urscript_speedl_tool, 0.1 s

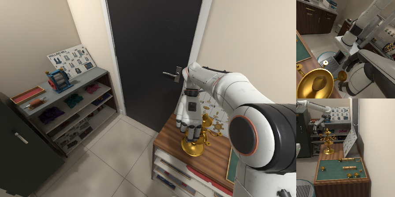R 214 561 375, 4 100 1, -18 2 -98, 50, tips 21 31 177, 34 102 178, 9 102 178, -14 57 90, -30 55 81. Base. Camera 1591, 0 67 75, 100 0 0

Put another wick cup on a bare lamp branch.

speedl(in_tool([0.125, 0.116, -0.052, -0.03, -0.01, -0.54]), a=5)
rq_move(160)
set_thumb([0.000, 0.000, 0.000])
set_index([0.000, 0.000, 0.000])
set_middle([0.000, 0.000, 0.000])
set_ring([0.000, 0.000, 0.000])
set_little([-0.009, 0.001, 0.005])
set_base([0.000, 0.000, 0.00])
